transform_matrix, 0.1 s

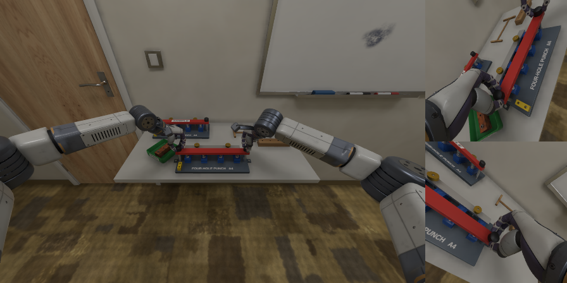R 648 -155 91, 1 1 -100, 100 6 1, 19, tips 14 29 124, 24 64 125, 6 63 125, -10 43 56, -22 42 51. L 647 162 91, 0 0 -100, -80 60 0, 19, tips 16 -30 124, 24 -65 126, 6 -64 124, -10 -43 56, -22 -42 51. Base. Head 0 38. Camera 137 1 528, 79 0 -62, 0 -100 0
right matrix: -0.057 0.998 0.007 0.648 0.998 0.057 0.008 -0.155 0.008 0.007 -1.000 0.091; gripper: 0.019; thumb: 0.014 0.029 0.124; index: 0.024 0.064 0.125; middle: 0.006 0.063 0.125; ring: -0.010 0.043 0.056; little: -0.022 0.042 0.051
left matrix: -0.598 -0.801 -0.002 0.647 -0.801 0.598 -0.002 0.162 0.003 0.001 -1.000 0.091; gripper: 0.019; thumb: 0.016 -0.030 0.124; index: 0.024 -0.065 0.126; middle: 0.006 -0.064 0.124; ring: -0.010 -0.043 0.056; little: -0.022 -0.042 0.051
base: 0.000 0.000 0.000
head: 0.003 0.666

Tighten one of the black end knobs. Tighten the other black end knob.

right matrix: 0.006 1.000 0.005 0.648 1.000 -0.006 -0.001 -0.155 -0.001 0.005 -1.000 0.092; gripper: 0.021; thumb: 0.014 0.027 0.124; index: 0.024 0.065 0.125; middle: 0.006 0.065 0.125; ring: -0.010 0.043 0.055
left matrix: -0.649 -0.761 -0.003 0.646 -0.761 0.649 0.002 0.161 0.000 0.003 -1.000 0.092; gripper: 0.021; thumb: 0.015 -0.028 0.124; index: 0.024 -0.067 0.126; middle: 0.006 -0.066 0.124; little: -0.021 -0.042 0.051
